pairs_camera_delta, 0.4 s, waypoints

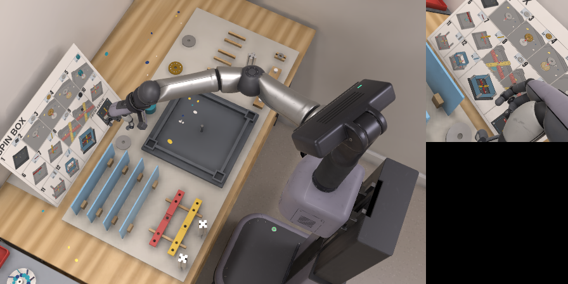R -294 -49 1623, -9 57 81, -98 -20 3, 27, tips 13 12 99, 14 67 99, 5 37 61, -8 34 55. Base. Camera 1608, 6 -41 -91

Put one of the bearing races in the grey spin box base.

position x=-4 y=+39 z=+84 rotation rx=-0.1 ry=+0.1 rz=+0.4 grip=-4 thumb thumb_x=+0 thumb_y=+5 thumb_z=-2 index index_x=+0 index_y=-6 index_z=-4 middle middle_x=+0 middle_y=-1 middle_z=-1 ring ring_x=+0 ring_y=+0 ring_z=-2 | base forward=+0 left=+0 turn_left=+0.0
